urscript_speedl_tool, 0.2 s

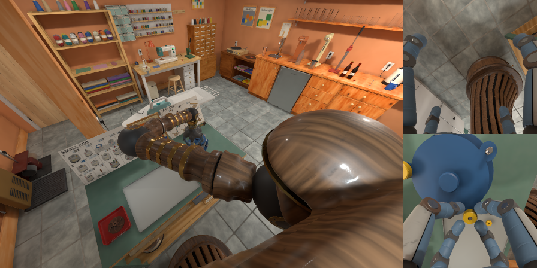R -58 784 654, 0 100 0, -5 0 -100, 34, tips 0 -27 178, 26 0 178, -1 27 178, -27 -1 178. L -463 926 -398, 0 100 0, -76 0 65, 195, tips 0 110 179, 110 0 179, 0 -110 179, -110 0 179. Base. Head -36 46. Camera 1792, 0 72 70, 100 0 0

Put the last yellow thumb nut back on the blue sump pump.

speedl(in_tool([-0.003, 0.002, -0.028, 0.00, 0.00, 0.00]), a=5) # right
rq_move(206) # right
set_thumb([0.000, 0.000, 0.000]) # right
set_index([0.006, 0.000, 0.000]) # right
set_middle([0.000, 0.000, 0.000]) # right
set_ring([0.000, 0.000, 0.000]) # right
speedl(in_tool([0.000, 0.000, 0.000, 0.00, 0.00, 0.00]), a=5) # left
rq_move(0) # left
set_thumb([0.000, 0.000, 0.000]) # left
set_index([0.000, 0.000, 0.000]) # left
set_middle([0.000, 0.000, 0.000]) # left
set_ring([0.000, 0.000, 0.000]) # left
set_base([0.000, 0.000, 0.00])
set_head([0.00, 0.00])
